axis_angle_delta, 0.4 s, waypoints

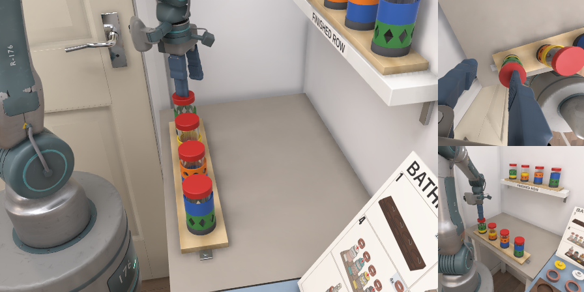R 250 319 132, 1 0 -100, -26 -97 0, 62. Camera 509 -570 639, -16 79 -59, 99 16 -5

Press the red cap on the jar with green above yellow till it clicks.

position: 0.0 0.1 0.5; rotation: -0.85 0.53 0.00 0.5
